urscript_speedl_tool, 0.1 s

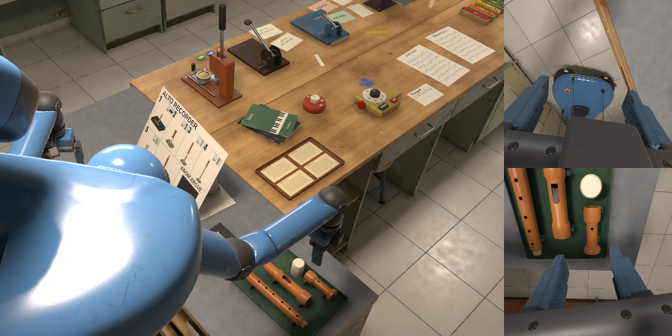R 275 1219 875, 4 100 -3, 58 1 82, 51. L -487 1100 1071, 0 100 0, 99 0 10, 94. Base. Camera 1409, 4 71 70, 100 -6 0

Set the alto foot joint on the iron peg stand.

speedl(in_tool([-0.050, 0.026, 0.014, 0.08, 0.02, 0.52]), a=5) # right
rq_move(115) # right
speedl(in_tool([0.000, 0.000, 0.000, 0.00, 0.00, 0.00]), a=5) # left
rq_move(0) # left
set_base([0.000, 0.000, 0.00])
